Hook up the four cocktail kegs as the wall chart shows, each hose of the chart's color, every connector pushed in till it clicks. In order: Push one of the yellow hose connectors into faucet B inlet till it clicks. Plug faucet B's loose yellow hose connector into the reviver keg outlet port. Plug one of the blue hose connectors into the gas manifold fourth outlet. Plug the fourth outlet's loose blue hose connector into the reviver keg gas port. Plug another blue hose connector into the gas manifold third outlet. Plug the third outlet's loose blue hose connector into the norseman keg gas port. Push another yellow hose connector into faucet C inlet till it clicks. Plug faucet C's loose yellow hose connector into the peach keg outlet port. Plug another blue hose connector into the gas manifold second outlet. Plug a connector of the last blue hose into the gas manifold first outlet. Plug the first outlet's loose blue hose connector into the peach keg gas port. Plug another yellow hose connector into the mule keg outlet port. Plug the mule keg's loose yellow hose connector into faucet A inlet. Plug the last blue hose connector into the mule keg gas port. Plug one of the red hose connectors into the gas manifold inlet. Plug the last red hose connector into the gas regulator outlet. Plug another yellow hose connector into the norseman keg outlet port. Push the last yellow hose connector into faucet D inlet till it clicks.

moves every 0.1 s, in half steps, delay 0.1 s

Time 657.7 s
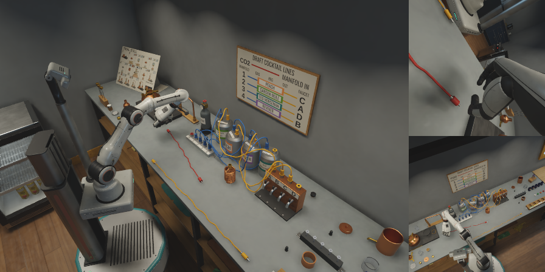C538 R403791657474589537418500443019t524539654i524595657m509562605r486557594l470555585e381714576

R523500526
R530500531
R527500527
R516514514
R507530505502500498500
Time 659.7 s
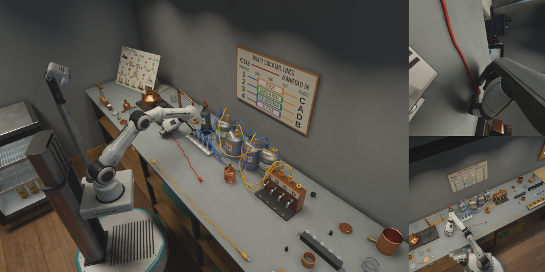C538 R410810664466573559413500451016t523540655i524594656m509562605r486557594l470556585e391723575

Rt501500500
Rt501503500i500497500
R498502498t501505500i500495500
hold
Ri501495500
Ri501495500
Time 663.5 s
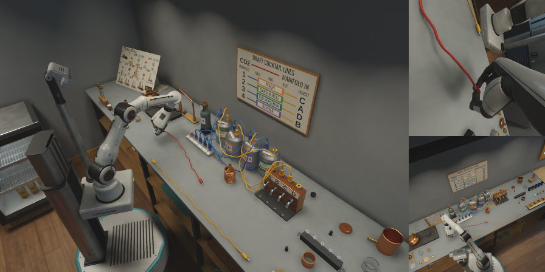C538 R402798647473589536452520415003t525549654i525583657m509564589r485561579l469560572e374706572

R545484473498468480500
R549484472498468480500
R555484472498468482500
R559484471498468482500
R561484473500468482500
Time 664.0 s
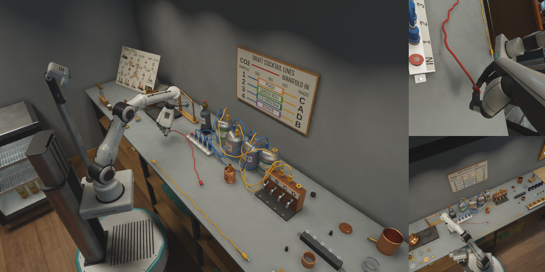C538 R417794640477593528484525405003t525549654i525583657m509564589r485561579l469560572e373704570

R559482473500468480500
R559482473500470478500
R558482475499472476500
R556482478497474474500
R546484481497480470500
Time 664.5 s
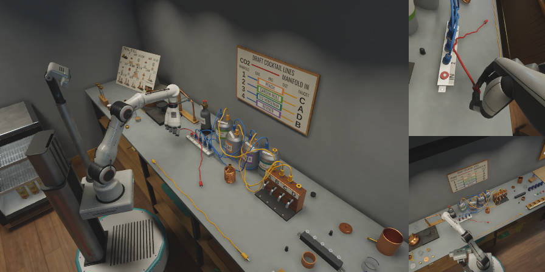C538 R433790633488596523516525404003t525549654i525583657m509564589r485561579l469560572e371700566

R541486485496484466500
R531488490496490462500
R522490496496496462500
R512494501498504462500
R505496506498508462500
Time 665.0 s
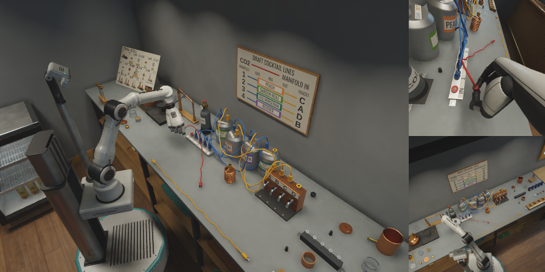C538 R443788631518596521529515406003t525549654i525583657m509564589r485561579l469560572e364696563

R497498508498512464500t503520490i504481489
R493500511498514464500t502516493i503485492m500501498r500501498l500501499
R491502511498514466500t501511494i502489494
R491502513498516468500m500500499r500501499
R491502513498516466500t501510495i502490495m500499501r500500501l501499501
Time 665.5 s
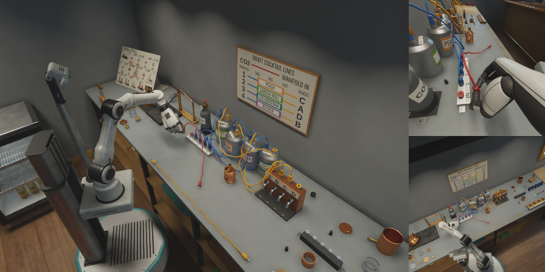C538 R444788634550585515520505402004t525549654i525583656m509565587r486562578l468561571e360697568

R493502513500514466500t501513494i502488493
R493504511500514466500t502515493i503486492m500500501
R493504511499514470500t501511495i502489495
R495502507500508480500t501512495
R498500500t501510495i502490495
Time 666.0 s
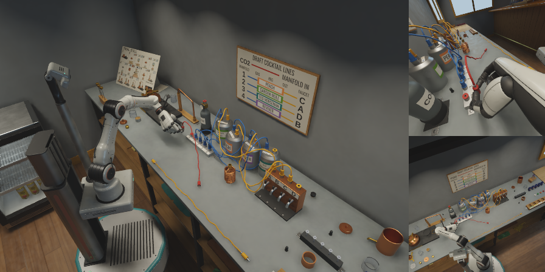C538 R443788637573568507510500400004t524549654i525583657m509565588r486562579l468560572e358703577

Rt502513494i503488493
Rt502510496i502490495
hold
hold
R500498498
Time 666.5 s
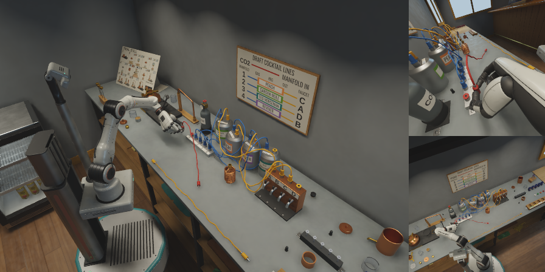C538 R443788637573568507510500400004t525549654i526583656m509565588r486562579l468560572e358703577

R502498498498502500500
hold
R500500498500500500500
hold
hold
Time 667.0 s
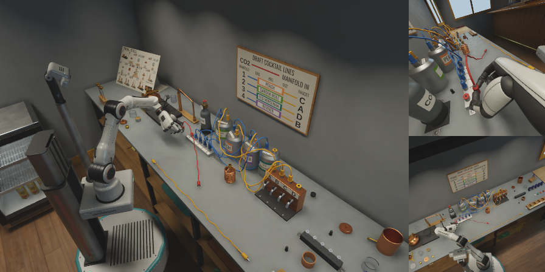C538 R444788637573568507509500400004t525549654i526583656m509565588r486562579l468560572e358704577

R524500501498502496500
R551504504497502492500
R557510504497502492500t501512495i502489495m500500501
R547508503497502492500t501514493i502487493
R534510502t502517492i503485492
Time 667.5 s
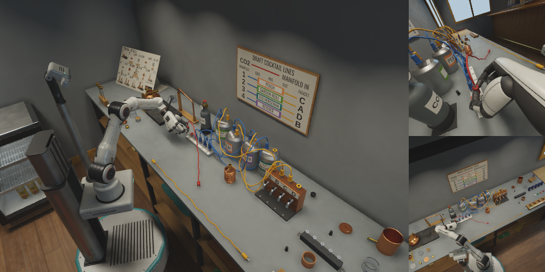C538 R455790638576564503507497400004t525549654i526583656m509565589r486562579l468560572e364710582

R522514500t502519491i503482490
R510508499t503521489i504480488
hold
Rt502517492i503484492m500500498r500501499l500500499
Rt501512494i502488494r500501498
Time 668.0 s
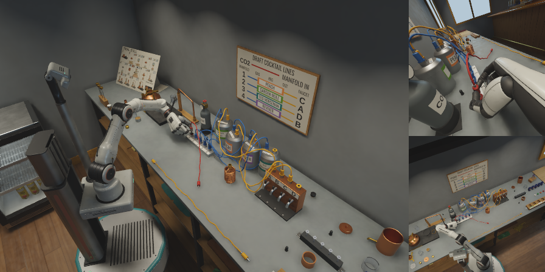C538 R458792638577564503507497400004t525549654i526583657m509565589r486562579l468560572e365712583

Rt501510495i502490495r500500499
Rl501500501
Rm500500501r500500501
R498496498
hold
